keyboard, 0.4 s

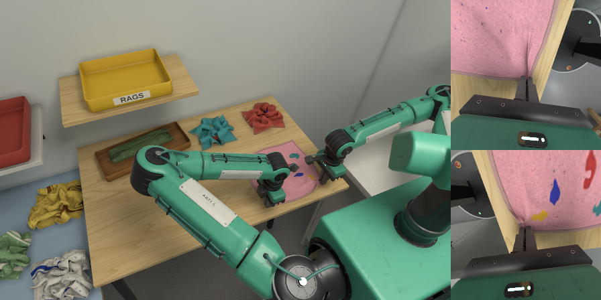R 374 907 665, -1 100 1, -39 -1 92, 3. L 155 907 563, 0 100 1, 39 1 -92, 3. Base. Camera 921, 0 74 67, 100 -1 0

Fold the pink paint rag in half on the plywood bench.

R> z2 L> a1 w2 z2
